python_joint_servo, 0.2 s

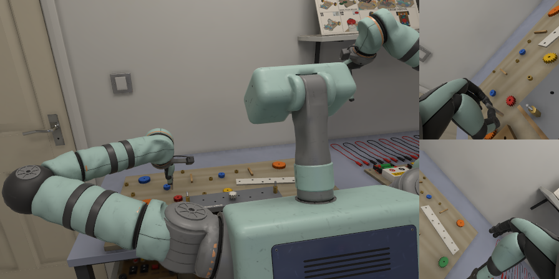R joints 144 90 -74 106 -120 123 -173, 461 -256 1188, 0 0 -100, 100 0 0, 81, tips 13 -10 103, 18 89 104, 3 90 105. L joints 102 101 -70 137 94 -79 90, 490 266 951, 9 0 -100, -100 1 -9, 0, tips 15 -31 90, 16 -45 91, 6 -37 55. Torso joints 125. Base. Camera -299 228 1382, 93 -11 -36, -14 -99 -6
right.servo_j([2.517, 1.562, -1.290, 1.851, -2.095, 2.141, -3.011])
right.gripper.move(0.081)
right.move_thumb(0.013, -0.010, 0.103)
right.move_index(0.018, 0.089, 0.104)
right.move_middle(0.003, 0.090, 0.105)
left.servo_j([1.772, 1.771, -1.218, 2.386, 1.637, -1.382, 1.574])
left.gripper.move(0.000)
left.move_thumb(0.015, -0.031, 0.090)
left.move_index(0.016, -0.045, 0.091)
left.move_middle(0.006, -0.037, 0.055)
torso.move(0.125)
base.move(0.000, 0.000, 0.000)

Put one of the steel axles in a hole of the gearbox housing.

right.servo_j([2.520, 1.562, -1.289, 1.849, -2.096, 2.144, -3.013])
left.servo_j([1.896, 1.624, -1.253, 2.416, 1.696, -1.547, 1.785])
left.move_thumb(0.015, -0.034, 0.089)
left.move_index(0.017, -0.043, 0.090)
left.move_middle(0.006, -0.037, 0.054)
